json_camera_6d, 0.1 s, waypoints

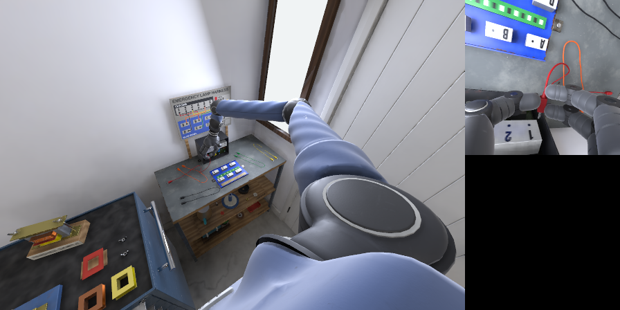R -171 14 1088, -26 80 55, -70 24 -67, 5, tips 0 -14 159, 15 13 160, -15 14 160. Base. Head -41 41. Camera 1642, 0 -75 -67
{"arm": {"position": [-0.171, 0.014, 1.088], "rotation": [0.668, 0.556, -0.494, -0.698, 0.239, -0.675], "gripper": 0.005, "thumb": [0.000, -0.014, 0.159], "index": [0.015, 0.013, 0.160], "middle": [-0.015, 0.014, 0.160]}, "base": [0.000, 0.000, 0.000], "head": [-0.718, 0.721]}

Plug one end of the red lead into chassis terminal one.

{"arm": {"position": [-0.167, 0.002, 1.101], "rotation": [0.668, 0.556, -0.495, -0.698, 0.239, -0.675], "gripper": 0.000, "thumb": [0.000, -0.012, 0.157], "index": [0.015, 0.012, 0.159], "middle": [-0.015, 0.012, 0.159]}, "base": [0.000, 0.000, 0.000], "head": [-0.705, 0.721]}
